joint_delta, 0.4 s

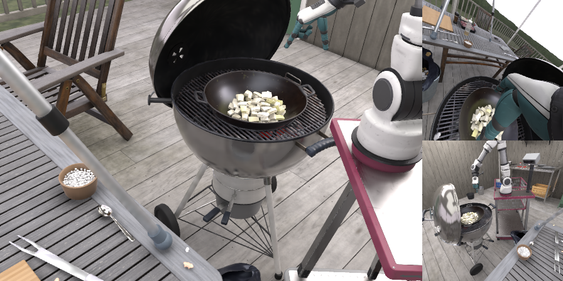R joints 78 3 -3 134 52 49 -119, 440 -430 1001, 0 0 -100, 100 0 0, 71, tips 15 -12 123, 15 105 124, 6 43 79, -10 40 71. Camera 738 741 1508, -2 -80 -60, -100 -1 5

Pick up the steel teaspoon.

R493502505499502496504480t500515501i500487501m500500495r500500495
